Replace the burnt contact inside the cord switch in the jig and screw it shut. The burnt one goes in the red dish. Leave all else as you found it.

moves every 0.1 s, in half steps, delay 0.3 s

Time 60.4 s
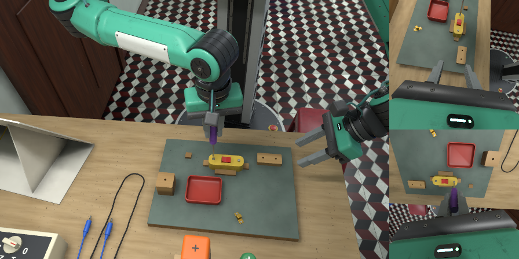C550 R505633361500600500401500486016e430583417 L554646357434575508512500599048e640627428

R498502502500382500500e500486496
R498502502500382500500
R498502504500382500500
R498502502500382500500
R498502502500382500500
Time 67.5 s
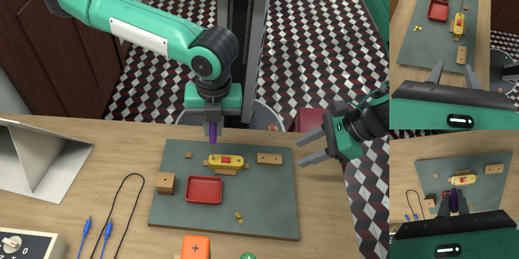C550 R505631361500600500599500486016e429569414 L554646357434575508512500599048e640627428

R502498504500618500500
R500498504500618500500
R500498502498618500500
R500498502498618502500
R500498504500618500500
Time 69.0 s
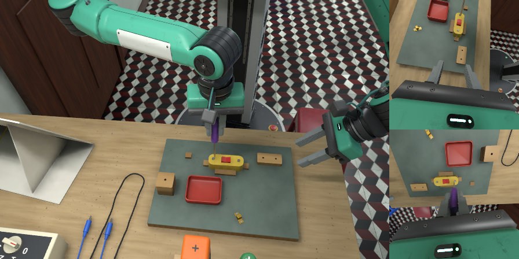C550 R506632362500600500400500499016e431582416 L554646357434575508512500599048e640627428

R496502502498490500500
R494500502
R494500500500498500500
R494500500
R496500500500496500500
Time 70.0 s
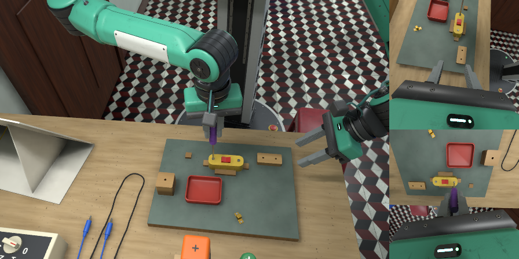C550 R504633361501600500400501491016e430582417 L554646357434575508512500599048e640627428

R498502502500382500500
R498502502500382500500
R498502504498382500500
R498502504498382500500e500492498
R498502502500382500500
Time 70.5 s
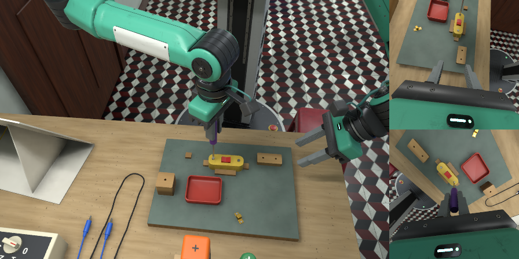C550 R505633361500600500450500413016e429577416 L554646357434575508512500599048e640627428

R498502502500384500500
R498502502500384500500
R498502502498382500500
R498502502498382500500
R498502502498382500500
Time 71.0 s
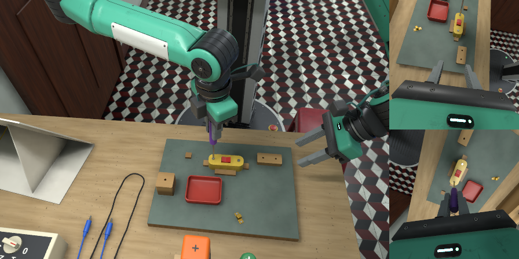C550 R505633362501600501556500417016e429573415 L554646357434575508512500599048e640627428

R498502502498382500500
R498500502498382500500
R498498502500396500500
R498494502500468502500
R498488502498548502500
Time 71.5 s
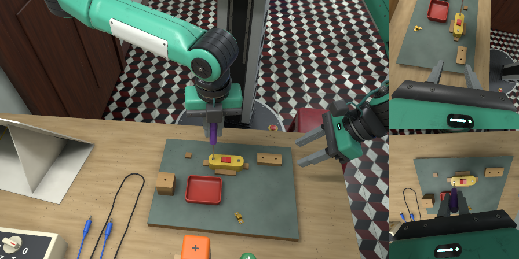C550 R505633362500600500599499514016e429569414 L554646357434575508512500599048e640627428

R498488502498594502500
R500494504500612500500e502516502
R502498504500616500500
R500498502500618500500
R500498504500618500500
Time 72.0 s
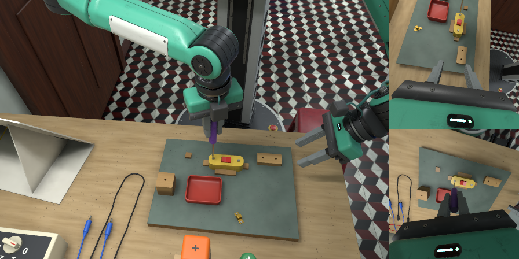C550 R504631362499600500598501519016e428567414 L554646357434575508512500599048e640627428

R500498504498618500500
R500498502498618500500
R500498502500618500500
R500500504500618500500
R500500504500618500500
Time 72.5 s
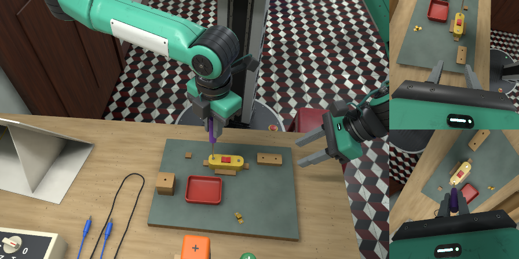C550 R505631362500600500560500420016e429571415 L554646357434575508512500599048e640627428

R500498502500618500500e504524504
R500498502500618500500
R500500504500618502500
R500500502498608502500
R500500504498568500500
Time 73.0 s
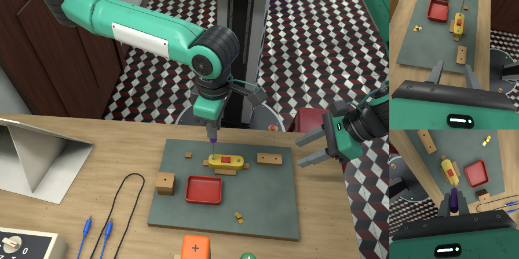C550 R505631362500600500454500411016e429576415 L554646357434575508512500599048e640627428

R498498504500524500500
hold
R500498502500500500500
R500498502
R498500502500494500500
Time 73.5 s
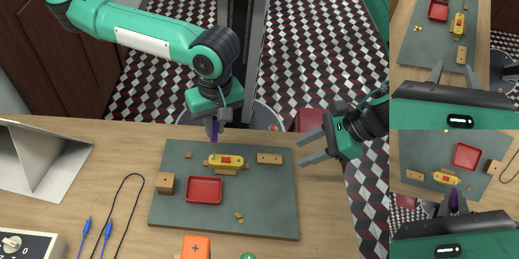C550 R505632362500600500406500466016e430579416 L554646357434575508512500599048e640627428

R498502500500490500500
R496502500
R496500500
R496500500
R496500500500496500500
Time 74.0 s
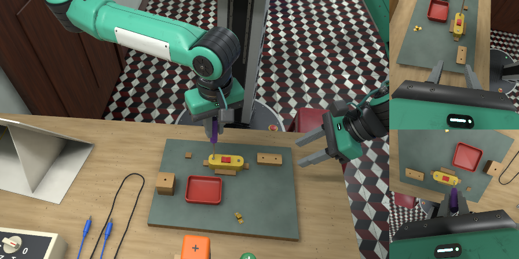C550 R505632362500600500407500463016e430579416 L554646357434575508512500599048e640627428

R498498502498480500500
R500500504498458500500
R500500504498430500500
R500502504500406500500
R500502502500394500500
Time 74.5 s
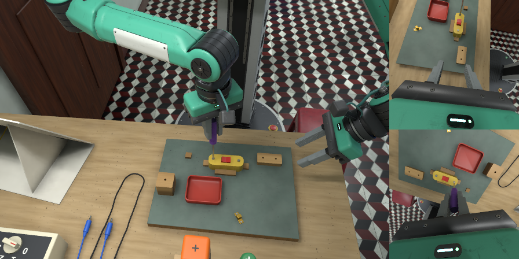C550 R505632361500600500410500457016e430579416 L554646357434575508512500599048e640627428

R498500502500392500500
R498500502500392500500
R498502504500392500500
R498502504498392500500
R498502502498392500500
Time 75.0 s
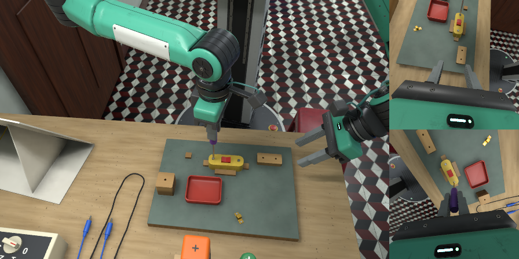C550 R505633362500600500474500403016e429575415 L554646357434575508512500599048e640627428

R498502502500392500500
R498502502500392500500
R498502502498392500500
R498502502498392500500e500498500
R498500502500392500500
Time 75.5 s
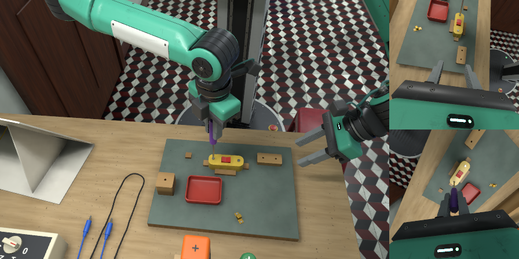C550 R505633362500600500561500421016e429571414 L554646357434575508512500599048e640627428

R498498502500404500500
R498494502500474500500
R498488502498550500500
R500488504498594502500
R500494504500610502500
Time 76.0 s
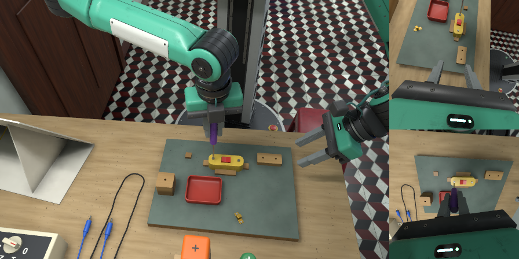C550 R505632362500600501599500511016e429568414 L554646357434575508512500599048e640627428

R500498502500616500500
R500498502500618500500
R500498502500618500500
R500498502498618500500
R500498504498618500500e504522502
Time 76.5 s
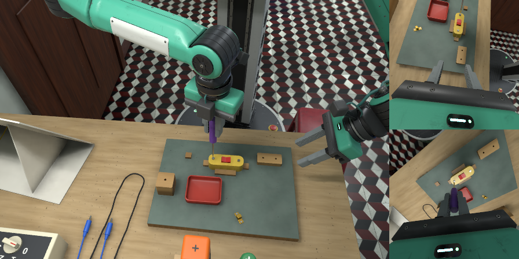C550 R505631362500600500581500442016e429569414 L554646357434575508512500599048e640627428

R500498504500618500500
R500498502500618500500
R500498502500618500500
R500500502500618500500
R500502502500618500500
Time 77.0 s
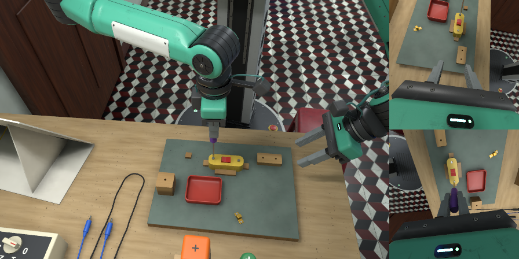C550 R505631362500600500494500400016e429574415 L554646357434575508512500599048e640627428

R500500502500618502500
R500498504500610502500
R500498504500568500500
R500498502498524500500
R498498502
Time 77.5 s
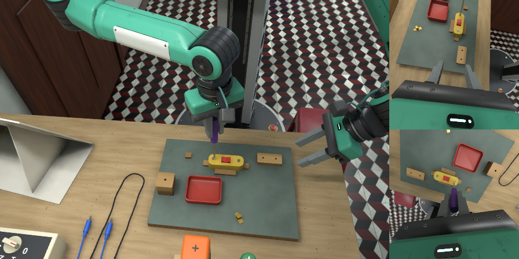C550 R505631361500600500404500473016e430578416 L554646357434575508512500599048e640627428

hold
R498498502500498500500
R498500502500492500500
R496502502500486500500
hold
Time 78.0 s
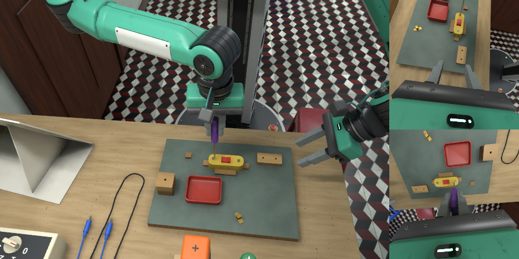C550 R505632362500600500400500503016e430580416 L554646357434575508512500599048e640627428

R494500502
R494500502
R494500500500496500500
R498500502500480500500
R502500504500458500500
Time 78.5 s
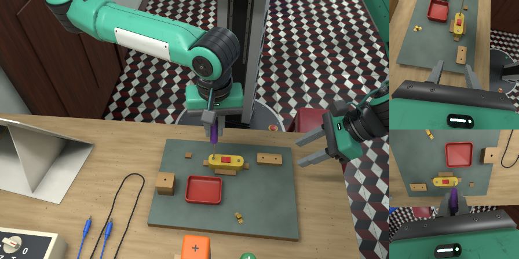C550 R505632361500600500400500497016e430580416 L554646357434575508512500599048e640627428

R502500504498428500500
R500500502500404500500
R498500502500392500500
R498500504500388500500
R498500504500390500500
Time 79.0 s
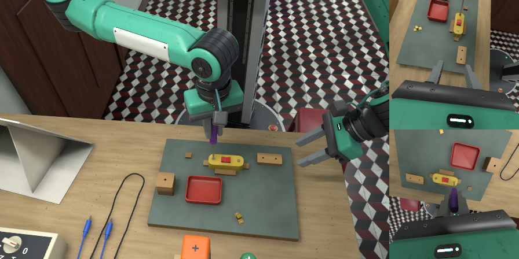C550 R505632361500600500406500465016e429578416 L554646357434575508512500599048e640627428

R498502504500390500500e502494498
R498502502500388500500
R498502502500388500500
R498502502500390500500
R498500504498390500500
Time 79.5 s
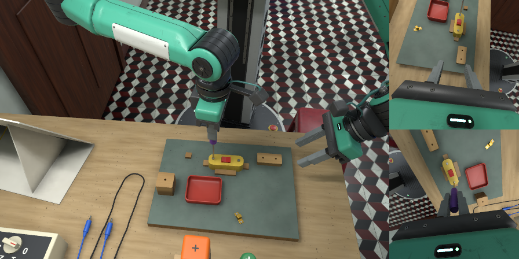C550 R505632362500600500472500404016e429574415 L554646357434575508512500599048e640627428

R498500504498390500500
R498498502500402500500
R498492502500472500500
R498488502500542500500
R496486504500544500500
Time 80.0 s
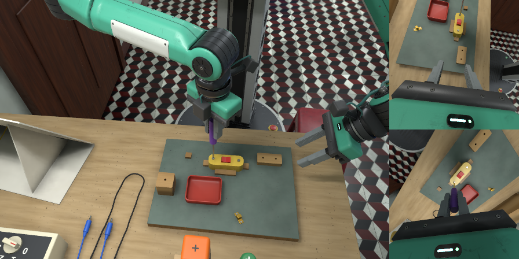C550 R505632362500600500577500436016e429570415 L554646357434575508512500599048e640627428

R492490506
hold
hold
hold
R506496502500518500500
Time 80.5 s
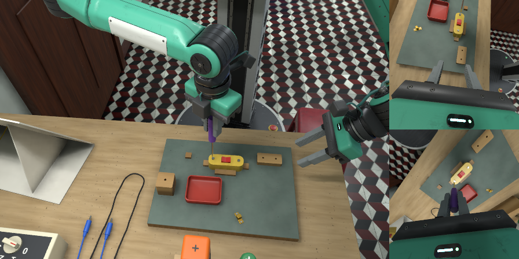C550 R504630362500600500575500434016e428569415 L554646357434575508512500599048e640627428

R516496500500540500500
R528498500498562502500
R536498500498580502500
R540496500500592500500
R542496500500598500500
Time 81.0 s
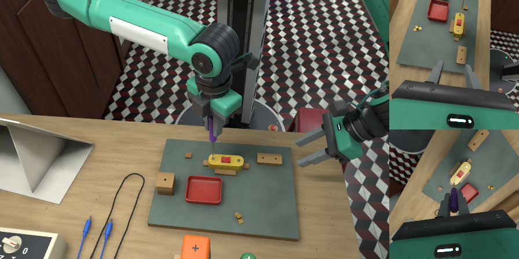C550 R505630362500600501564500423016e429569414 L554646357434575508512500599048e640627428

R540498500498596500500e542520490
R536498498498588500500
R526502500500564500500
R516506502498540500500
R508504502498520500500
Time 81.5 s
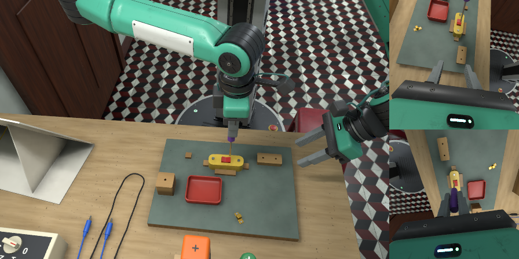C550 R515630361499600501493501400016e439572411 L554646357434575508512500599048e640627428

hold
hold
R498498504500500500500
hold
hold
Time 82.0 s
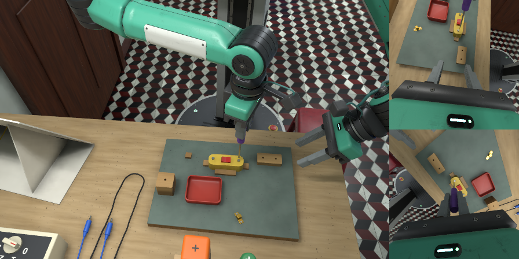C550 R521631361499600500452500412016e443575411 L554646357434575508512500599048e640627428

R498502502
R500506500
R500506500
R498506502
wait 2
R498500502
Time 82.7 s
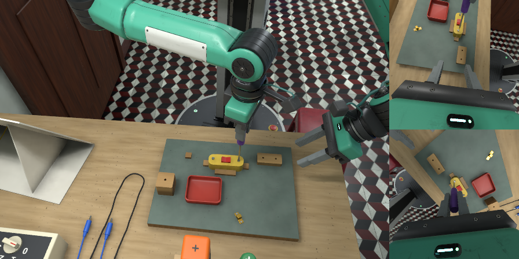C550 R521633360499600500452500412016e443575411 L554646357434575508512500599048e640627428

R498498502
R498498500
R498498498
R498500498
R500500500500498500500
R500498504500482498500
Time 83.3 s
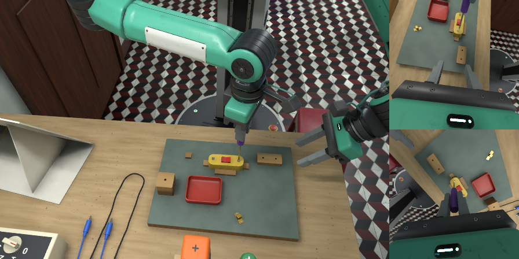C550 R521633360500600500452500412016e443575411 L554646357434575508512500599048e640627428

R500498508500458498500
R498500506500430500500
R498502504500410500500
R498500502500400500500
R498500504500396500500
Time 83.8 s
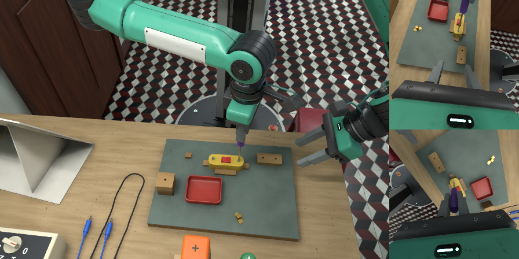C550 R521633360500600500466500406016e443575411 L554646357434575508512500599048e640627428

R498500504500396500500
R498500504500398500500
R498500502500398500500
R498500502500396500500
R498500502500396500500
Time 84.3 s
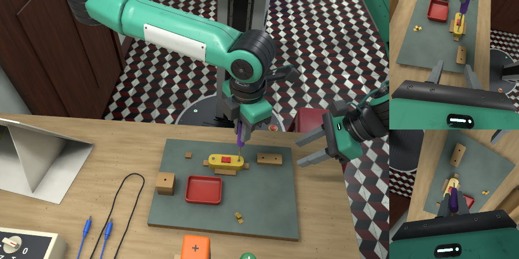C550 R521633360500600500555500416016e443571410 L554646357434575508512500599048e640627428

R498500502500398500500
R498500502500398500500
R498500504500396500500
R498500502500396500500
R498498502500410500500
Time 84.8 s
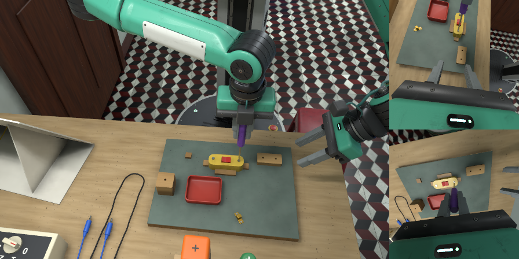C550 R521633360500600500599500489016e443568410 L554646357434575508512500599048e640627428

R498492502500478500500
R498488504498550500500e500504500
R500488504498594500500e500514502
R500494504500612500500e506514500
R500498502500616500500
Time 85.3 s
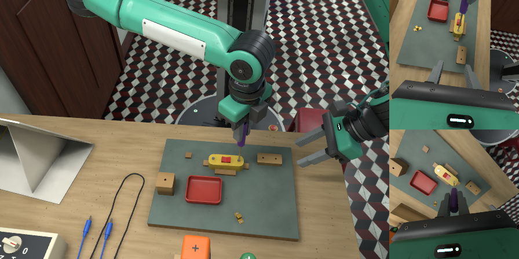C550 R521633360500600500573500568016e443566409 L554646357434575508512500599048e640627428

R500498502500616500500
R500498504500618500500
R498498504500618500500
R498498504500618500500
R500498502500618500500
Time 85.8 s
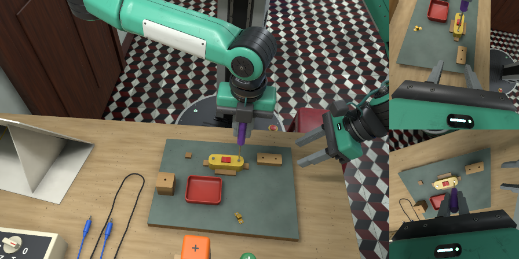C550 R521632360500600500596500471016e443569410 L554646357434575508512500599048e640627428

R500498502500618500500
R500498502498618500500
R500500504498618502500e506520502
R500500504500618502500
R500500502500618500500
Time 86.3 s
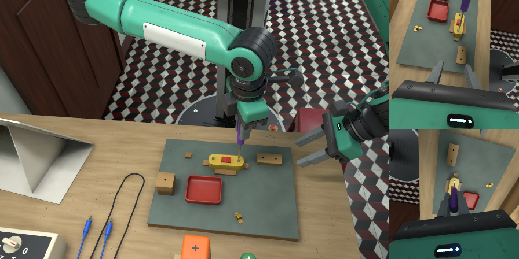C550 R521632360500600501526501403016e443571410 L554646357434575508512500599048e640627428

R500498502500610500500
R498500504500568500500
R498498504500524500500
hold
hold
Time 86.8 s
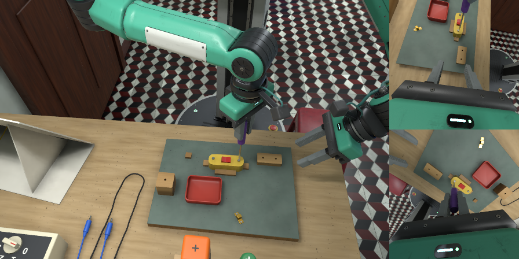C550 R521632360500600501419500442016e443576411 L554646357434575508512500599048e640627428

R500500500498494500500
R500502498498488500500
R498500500
R496498500
R496500498
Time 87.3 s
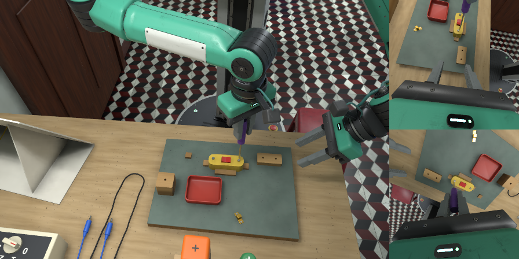C550 R521632361500600501413500450016e443576411 L554646357434575508512500599048e640627428

R496500498500496500500
R500500504500480500500
R502500506498460500500
R500500506498430500500
R498500504500404500500
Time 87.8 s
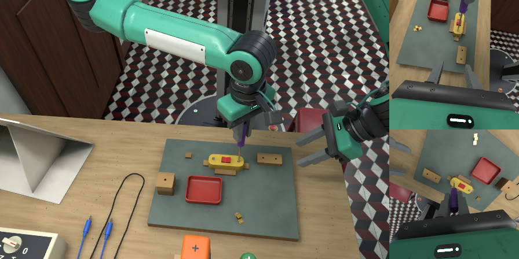C550 R521633359500600500416500445016e444576411 L554646357434575508512500599048e640627428

R498500504502394500500
R498500502502392500500
R498500504500392500500
R498500504500392500500
R498500504500392500500
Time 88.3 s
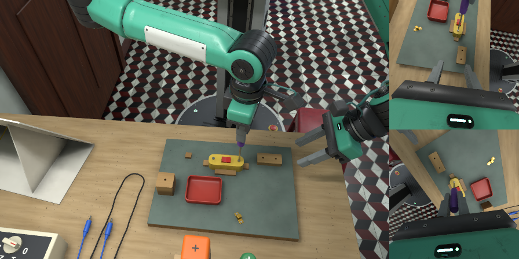C550 R521633360500600500472500404016e443573411 L554646357434575508512500599048e640627428

R498500504500392500500
R498500504500392500500e502500500
R498500502500392500500
R498500502500392500500
R498500502500392500500
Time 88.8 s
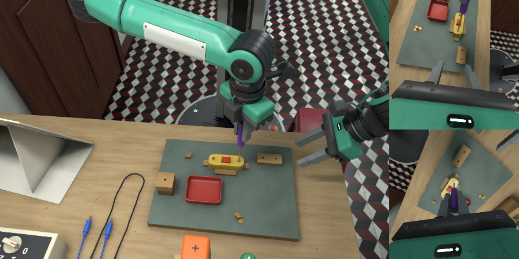C550 R521633360500600500568500427016e443570410 L554646357434575508512500599048e640627428

R498500504500392500500
R498498504500406500500
R498492502500474500500
R500488502500550500500
R500488502500594500500
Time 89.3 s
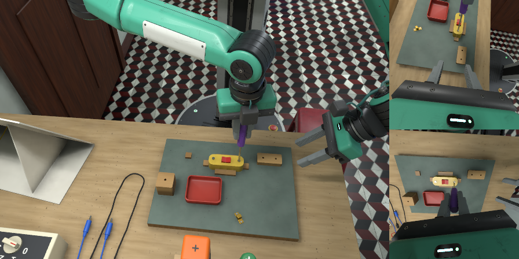C550 R521633360500600500598500520016e443568410 L554646357434575508512500599048e640627428

R500494504500610500500
R500498502500616500500
R500498502500618500500
R500498502500618500500e504518502
R500498504500618500500
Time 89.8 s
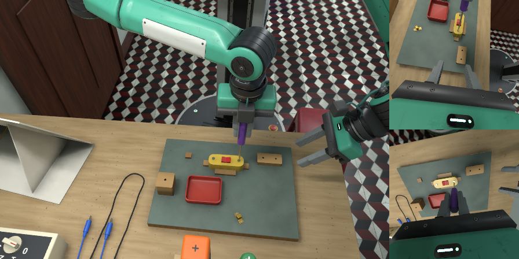C550 R521631360500600500598500479016e443568410 L554646357434575508512500599048e640627428

R498498504500618502500
R500496502498618502500
R500498502498618500500
R500500502500618500500
R500500504500618500500
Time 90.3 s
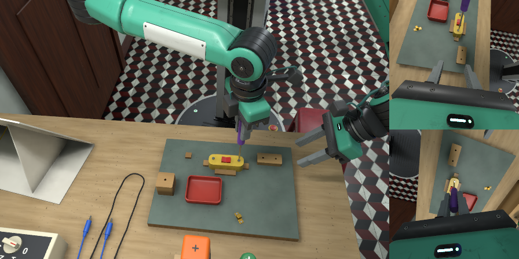C550 R521632360500600501534500406016e443571410 L554646357434575508512500599048e640627428

R500500504500618500500
R500500502500618500500e506524504
R500500502500610502500
R500498502500568502500
R500498502498524500500
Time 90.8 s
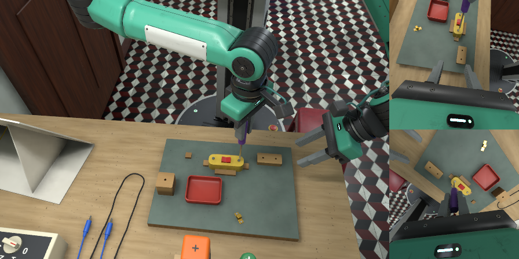C550 R521632360500600500430500429016e443574411 L554646357434575508512500599048e640627428

R498498504
hold
hold
R498500502500494500500
R498502502500490500500
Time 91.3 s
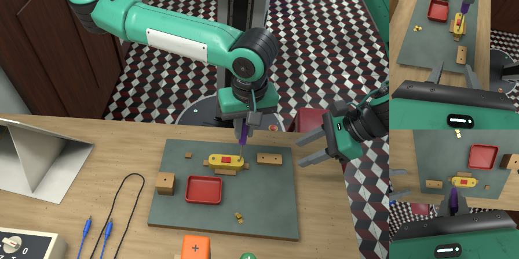C550 R521632360500600500401500485016e444577411 L554646357434575508512500599048e640627428

R496502500
R494500500500498500500
R494500500
R496500500500496500500
R500498502500480500500
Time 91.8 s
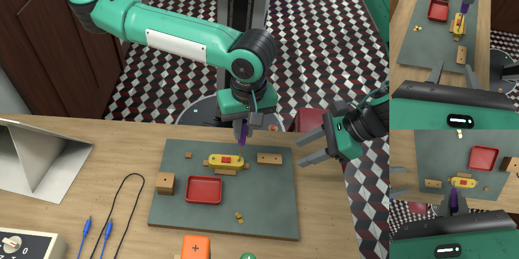C550 R521633360500600500402500480016e444577411 L554646357434575508512500599048e640627428

R502500506500458500500
R502500506498426500500
R500500504500398500500
R498500502500386500500
R498500504500382498500
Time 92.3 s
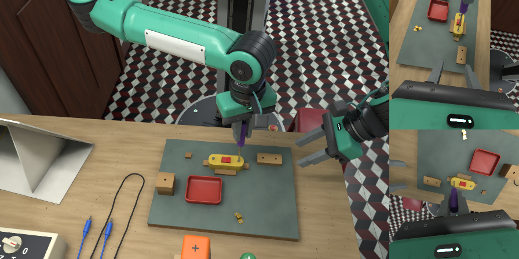C550 R521633360500600500406500465016e444577411 L554646357434575508512500599048e640627428

R498500504500382500500
R498500504500382500500
R498500504500382500500
R498500504500382500500
R498500504502384500500
